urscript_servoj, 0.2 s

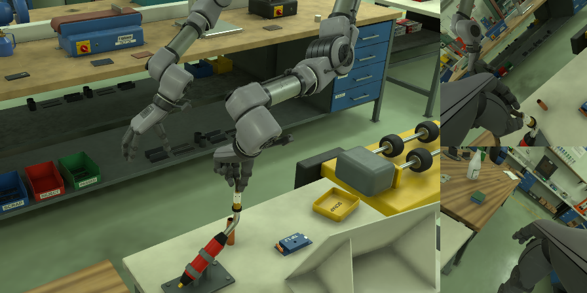R joints 53 -22 8 137 32 -135, 617 85 984, 0 0 -100, 100 0 0, 96, tips 15 -12 123, 26 105 124, 5 106 125, -16 106 122, -40 102 103. L joints 34 25 53 56 -98 -103, 507 402 1032, 1 0 -100, 1 100 0, 14, tips 15 -32 125, 22 -62 126, 5 -61 125, -11 -40 66, -27 -38 59. Torso joints 715. Camera 1009 1249 1685, -41 -77 -49, -88 47 0
servoj([0.9211, -0.3909, 0.1368, 2.3848, 0.5650, -2.3574]) # right
rq_move(0) # right
set_thumb([0.015, -0.012, 0.123]) # right
set_index([0.026, 0.105, 0.124]) # right
set_middle([0.005, 0.106, 0.125]) # right
set_ring([-0.016, 0.106, 0.122]) # right
set_little([-0.040, 0.102, 0.103]) # right
servoj([0.5853, 0.4368, 0.9329, 0.9854, -1.7159, -1.7933]) # left
rq_move(217) # left
set_thumb([0.015, -0.032, 0.125]) # left
set_index([0.022, -0.062, 0.126]) # left
set_middle([0.005, -0.061, 0.125]) # left
set_ring([-0.011, -0.040, 0.066]) # left
set_little([-0.027, -0.038, 0.059]) # left
set_torso([0.715])

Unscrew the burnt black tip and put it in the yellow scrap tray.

servoj([0.9245, -0.3913, 0.1289, 2.3839, 0.5631, -2.3535]) # right
servoj([0.7474, 0.3792, 0.6737, 0.8250, -1.8112, -2.1095]) # left
rq_move(216) # left
set_thumb([0.015, -0.032, 0.124]) # left
set_little([-0.027, -0.037, 0.059]) # left
